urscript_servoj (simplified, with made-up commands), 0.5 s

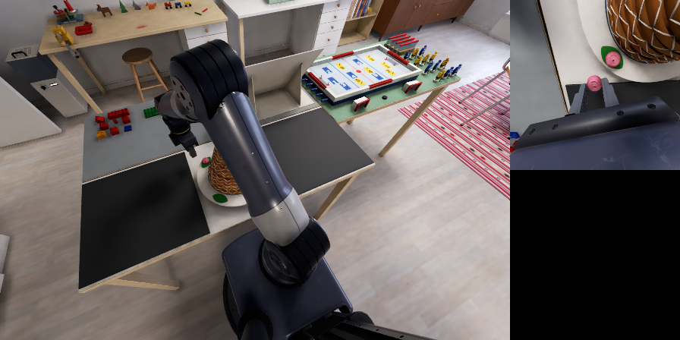R joints -19 46 76 0 58 94, 544 163 86, 0 -1 -100, -97 -26 0, 27. Torso joints 482. Base. Camera 5 126 694, 50 -22 -84, -40 -92 0
servoj([-0.3265, 0.8004, 1.3247, -0.0077, 1.0183, 1.6434])
rq_move(193)
set_torso([0.482])
set_base([0.000, 0.000, 0.0000])

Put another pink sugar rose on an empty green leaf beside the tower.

servoj([-0.4591, 0.6152, 1.6640, -0.0039, 0.8716, 1.5193])
rq_move(199)
